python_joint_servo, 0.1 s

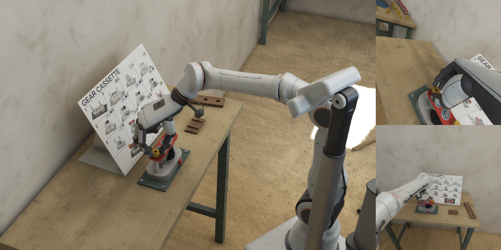R joints -22 -3 105 17 61 -73, 503 302 131, 2 4 -100, 44 90 4, 18, tips 22 44 176, 33 84 177, 9 84 177, -14 57 90, -30 56 81. Torso joints 325. Base. Camera -622 947 1246, 65 -45 -62, -57 -82 -1
arm.servo_j([-0.385, -0.052, 1.826, 0.291, 1.058, -1.272])
arm.gripper.move(0.018)
arm.move_thumb(0.022, 0.044, 0.176)
arm.move_index(0.033, 0.084, 0.177)
arm.move_middle(0.009, 0.084, 0.177)
arm.move_ring(-0.014, 0.057, 0.090)
arm.move_little(-0.030, 0.056, 0.081)
torso.move(0.325)
base.move(0.000, 0.000, 0.000)

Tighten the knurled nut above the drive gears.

arm.servo_j([-0.393, -0.062, 1.836, 0.278, 1.033, -1.217])
arm.gripper.move(0.003)
arm.move_thumb(0.023, 0.063, 0.170)
arm.move_index(0.032, 0.075, 0.174)
arm.move_middle(0.008, 0.076, 0.173)
arm.move_ring(-0.014, 0.057, 0.086)
arm.move_little(-0.029, 0.057, 0.077)
